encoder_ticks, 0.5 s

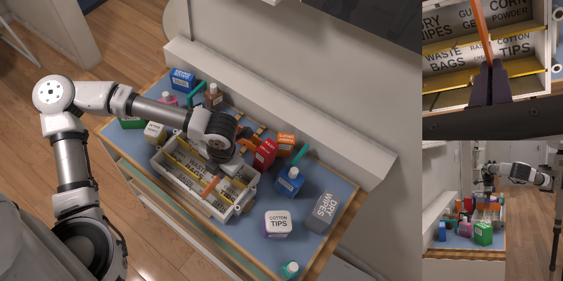R joints -63 107 85 129 73 83 -67, 603 -27 110, 0 0 -100, 0 -100 0, 3. Torso joints 595. Base. Camera 319 -255 908, 38 34 -86, 64 -77 -3
1337,3269,3010,3520,2883,2996,1287,3,595,0,0,2048

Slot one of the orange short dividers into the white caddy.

1340,3261,3031,3525,2902,2984,1282,0,595,0,0,2048
